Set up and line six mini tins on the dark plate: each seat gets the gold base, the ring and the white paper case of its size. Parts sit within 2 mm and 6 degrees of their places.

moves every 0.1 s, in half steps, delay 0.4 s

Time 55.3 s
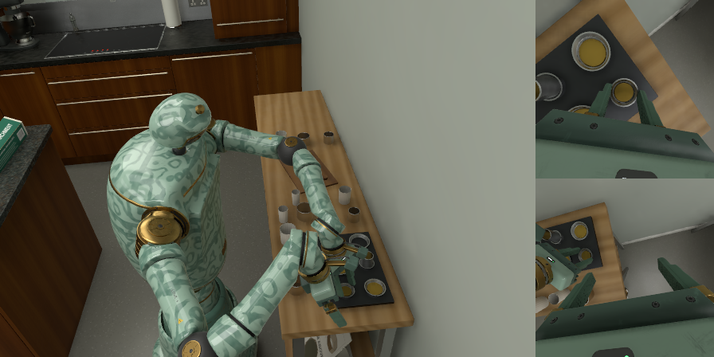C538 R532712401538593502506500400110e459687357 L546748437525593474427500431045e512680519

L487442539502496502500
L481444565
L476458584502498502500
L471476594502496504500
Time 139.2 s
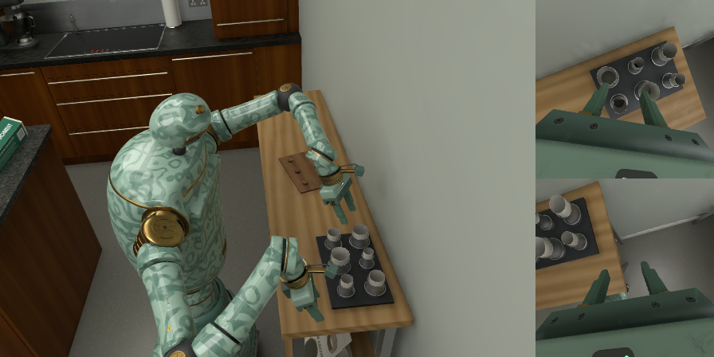C538 R521718402536593501503500400056e451691354 L552715482538590478450500413055e512655563

L461502597504484506500
L465504590504486504500
L470506576502488504500
L480508551502490504500
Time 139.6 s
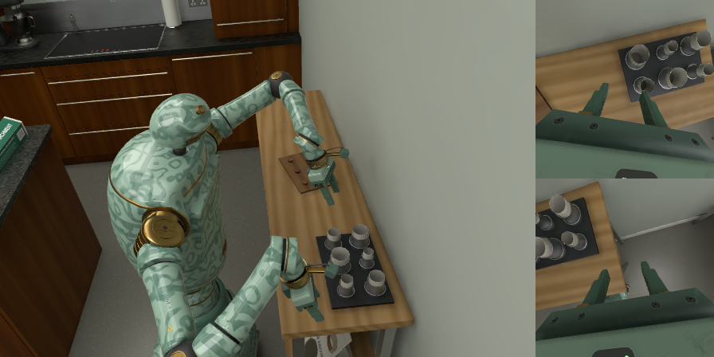C538 R521718402536593501503500400056e451691354 L543715504537592484462499407055e504652581

L490510525
L495506510502498502500
hold
hold
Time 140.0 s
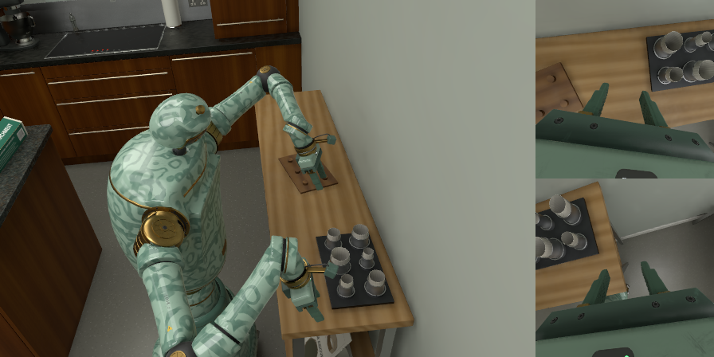C538 R521718402536593501503500400056e451691354 L536716523536593489472499404055e494654597

hold
L500500500
hold
hold
